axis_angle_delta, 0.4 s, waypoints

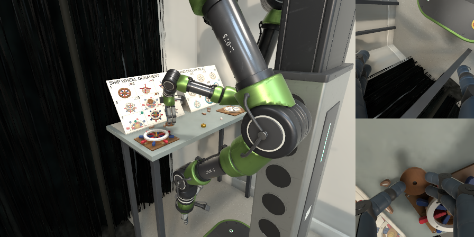R 483 -12 856, 0 0 -100, -92 40 0, 29, tips 0 -22 144, 12 23 146, -12 23 146. L 177 138 618, 34 -60 -72, -17 71 -68, 126, tips 0 75 145, 12 -74 147, -12 -74 147. Base. Camera -269 586 1225, 71 -62 -35, -67 -74 -4

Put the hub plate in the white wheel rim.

right position: -2.3 7.7 2.8; rotation: -0.01 0.00 1.00 30.9; gripper: 1.4; thumb: 0.0 1.3 -0.5; index: 0.0 -1.2 -0.4; middle: 0.0 -1.2 -0.4
left position: 0.0 0.0 0.0
base: 0.0 0.0 0.0
